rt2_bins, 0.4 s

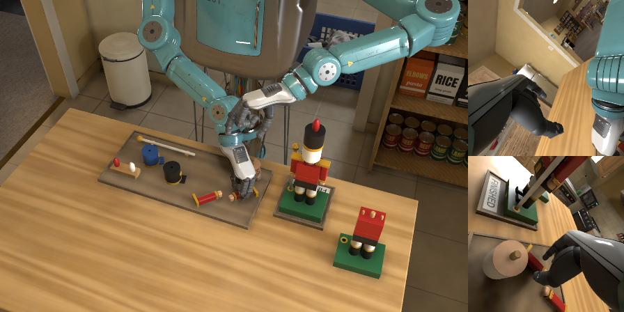R 450 169 928, 12 -10 -99, 64 77 -1, 18, tips 15 24 124, 15 70 125, 6 44 74. L 468 191 1169, 34 -23 -91, -59 70 -39, 44, tips 16 -7 124, 15 -89 125, 6 -43 74. Base. Camera 1231 488 1972, -62 -27 -73, -39 92 -1

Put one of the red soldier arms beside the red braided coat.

0 129 127 119 128 128 128 207 128 128 128 128 128 128 128 128 128 128 128 128 128 128 128 204 128 118 128 128 140 128 128 128 128 128 128 128
